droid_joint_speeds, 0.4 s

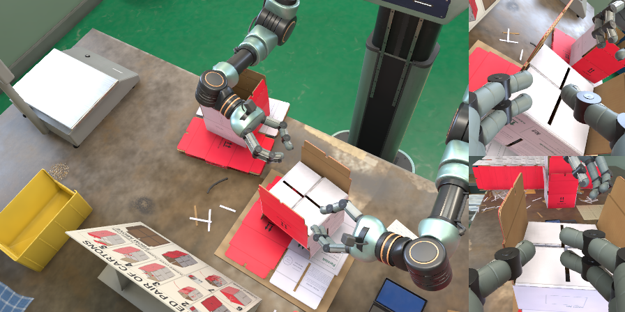R joints 7 12 98 85 -84 13, 491 -80 274, 15 95 -27, 99 -14 7, 21, tips 0 -19 144, 12 19 146, -12 19 146. L joints 42 6 56 67 -102 36, 600 84 272, -10 -87 -47, -85 -17 50, 25, tips 0 21 145, 12 -20 146, -12 -21 147. Torso joints 893. Base. Camera 943 203 1151, -37 -36 -85, -55 83 -12

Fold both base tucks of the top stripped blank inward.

[-0.06, 0.04, 0.03, 0.32, -0.18, 0.04, 0.78, 0.000, 0.000, 0.000, 0.000, 0.000, 0.000, 0.000, 0.000, 0.000, 0.14, 0.04, -0.30, 0.33, 0.17, -1.10, 0.78, 0.000, 0.000, 0.000, 0.000, 0.000, 0.000, 0.000, 0.000, 0.000, 0.000, 0.000, 0.000, 0.000]
